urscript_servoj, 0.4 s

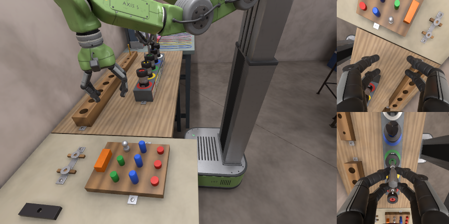R joints -34 -27 88 56 110 159 -37, 394 13 1070, -1 0 -100, -100 -1 1, 4, tips 18 -9 146, 18 10 146, -18 7 146, -18 -5 146. L joints 31 -17 79 49 58 -145 -131, 439 409 1035, 0 -1 -100, 93 37 0, 60, tips 18 38 146, 18 -38 147, -18 -38 147, -18 38 146. Torso joints 832. Base. Camera 191 822 1304, 12 -76 -64, -99 -10 -7
servoj([-0.5879, -0.4718, 1.5336, 0.9734, 1.9282, 2.7798, -0.6419]) # right
rq_move(248) # right
set_thumb([0.018, -0.009, 0.146]) # right
set_index([0.018, 0.010, 0.146]) # right
set_middle([-0.018, 0.007, 0.146]) # right
set_ring([-0.018, -0.005, 0.146]) # right
servoj([0.5354, -0.2944, 1.3809, 0.8534, 1.0087, -2.5239, -2.2893]) # left
rq_move(134) # left
set_thumb([0.018, 0.038, 0.146]) # left
set_index([0.018, -0.038, 0.147]) # left
set_middle([-0.018, -0.038, 0.147]) # left
set_ring([-0.018, 0.038, 0.146]) # left
set_torso([0.832])
set_base([0.000, 0.000, 0.0000])

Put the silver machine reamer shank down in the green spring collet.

servoj([-0.5882, -0.4601, 1.4828, 1.0050, 1.9479, 2.7565, -0.6207]) # right
rq_move(255) # right
set_thumb([0.019, 0.000, 0.142]) # right
set_index([0.018, -0.002, 0.141]) # right
set_middle([-0.018, -0.005, 0.141]) # right
set_ring([-0.018, 0.007, 0.141]) # right
rq_move(133) # left
